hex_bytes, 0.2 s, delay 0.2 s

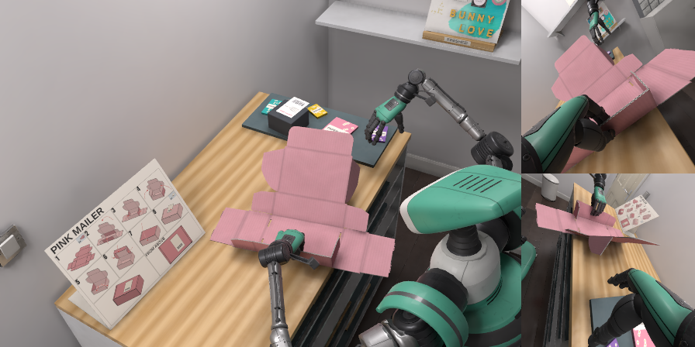R 332 1177 1390, -1 100 1, -91 0 -42, 96, tips 15 -12 123, 21 101 126, 4 106 125, -13 107 122, -27 102 103. L 4 1268 977, 7 98 20, -35 21 -91, 0, tips 15 -41 123, 20 -53 125, 4 -53 125, -13 -52 122, -28 -51 110. Base. Camera 2173, -6 69 72, 100 8 0

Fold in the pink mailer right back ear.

80080080080080080000F80080080080080080080080080080080080080080080085B75E82B7F47CE6B6FFF800800800800800800800800800800800800800800800800800800
